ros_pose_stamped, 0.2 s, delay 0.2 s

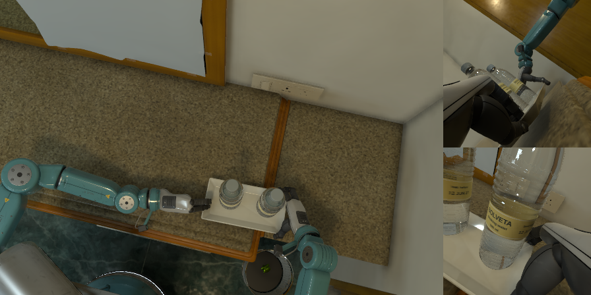R 557 -488 793, 1 36 -93, 100 8 4, 96, tips 16 -22 117, 20 115 119, 3 112 121. L 527 -274 799, 25 -70 -67, -3 68 -73, 0, tips 14 -37 123, 18 -51 125, 4 -52 124. Camera 412 -348 1900, 26 6 -96, 23 -97 0
right_pose: {position: {x: 0.5567, y: -0.4884, z: 0.7926}, orientation: {x: -0.663, y: -0.725, z: -0.141, w: 0.120}}
right_gripper: {position: 0.0960}
right_thumb: {thumb_x: 0.0158, thumb_y: -0.0216, thumb_z: 0.1175}
right_index: {index_x: 0.0202, index_y: 0.1152, index_z: 0.1189}
right_middle: {middle_x: 0.0031, middle_y: 0.1118, middle_z: 0.1214}
left_pose: {position: {x: 0.5274, y: -0.2737, z: 0.7991}, orientation: {x: -0.065, y: 0.911, z: -0.393, w: 0.109}}
left_gripper: {position: 0.0000}
left_thumb: {thumb_x: 0.0135, thumb_y: -0.0370, thumb_z: 0.1229}
left_index: {index_x: 0.0182, index_y: -0.0505, index_z: 0.1251}
left_middle: {middle_x: 0.0037, middle_y: -0.0522, middle_z: 0.1241}

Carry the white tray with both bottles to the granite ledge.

right_pose: {position: {x: 0.5252, y: -0.5569, z: 0.7912}, orientation: {x: -0.673, y: -0.717, z: -0.143, w: 0.116}}
right_thumb: {thumb_x: 0.0130, thumb_y: -0.0113, thumb_z: 0.1209}
right_index: {index_x: 0.0205, index_y: 0.0965, index_z: 0.1249}
right_middle: {middle_x: 0.0052, middle_y: 0.1057, middle_z: 0.1221}
left_pose: {position: {x: 0.5040, y: -0.3409, z: 0.7977}, orientation: {x: -0.046, y: 0.912, z: -0.393, w: 0.105}}
left_thumb: {thumb_x: 0.0148, thumb_y: -0.0574, thumb_z: 0.1142}
left_index: {index_x: 0.0195, index_y: -0.0376, index_z: 0.1198}
left_middle: {middle_x: 0.0038, middle_y: -0.0507, middle_z: 0.1239}
